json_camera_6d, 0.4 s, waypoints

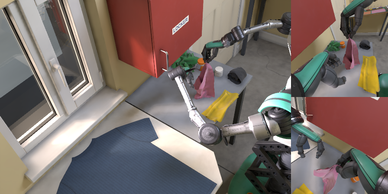R 336 -197 1666, -15 79 60, -85 -41 32, 0, tips 15 43 123, 21 55 125, 4 54 124, -12 50 122, -28 52 109. L 249 -79 1646, 46 60 66, 0 74 -67, 44, tips 15 -18 124, 21 -76 125, 4 -77 125, -12 -76 122, -28 -78 109. Base. Camera 2169, -9 -67 -73
{"right": {"position": [0.336, -0.197, 1.666], "rotation": [-0.500, 0.462, -0.732, -0.853, -0.411, 0.323], "gripper": 0.000, "thumb": [0.015, 0.043, 0.123], "index": [0.021, 0.055, 0.125], "middle": [0.004, 0.054, 0.124], "ring": [-0.012, 0.050, 0.122], "little": [-0.028, 0.052, 0.109]}, "left": {"position": [0.249, -0.079, 1.646], "rotation": [0.889, -0.306, -0.340, -0.001, 0.742, -0.671], "gripper": 0.044, "thumb": [0.015, -0.018, 0.124], "index": [0.021, -0.076, 0.125], "middle": [0.004, -0.077, 0.125], "ring": [-0.012, -0.076, 0.122], "little": [-0.028, -0.078, 0.109]}, "base": [0.000, 0.000, 0.000]}

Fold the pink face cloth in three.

{"right": {"position": [0.331, -0.234, 1.624], "rotation": [-0.500, 0.521, -0.692, -0.852, -0.441, 0.282], "gripper": 0.000, "thumb": [0.016, 0.047, 0.122], "index": [0.020, 0.051, 0.124], "middle": [0.004, 0.054, 0.124], "ring": [-0.012, 0.050, 0.122], "little": [-0.027, 0.052, 0.109]}, "left": {"position": [0.246, -0.074, 1.644], "rotation": [0.851, -0.396, -0.346, 0.079, 0.747, -0.660], "gripper": 0.045, "thumb": [0.015, -0.018, 0.124], "index": [0.021, -0.077, 0.125], "middle": [0.004, -0.076, 0.125], "ring": [-0.012, -0.077, 0.122], "little": [-0.027, -0.079, 0.109]}, "base": [0.000, 0.000, 0.000]}
